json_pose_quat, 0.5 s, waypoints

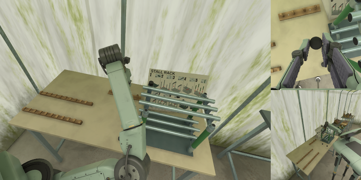R 710 72 326, 43 13 -89, 28 -96 0, 25. Base. Camera 348 -272 781, 57 43 -70, 67 -74 9
{"arm": {"position": [0.710, 0.072, 0.326], "rotation": [0.033, -0.963, -0.139, -0.227], "gripper": 0.025}, "base": [0.000, 0.000, 0.000]}

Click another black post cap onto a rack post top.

{"arm": {"position": [0.700, -0.033, 0.378], "rotation": [0.070, -0.945, -0.235, -0.218], "gripper": 0.000}}
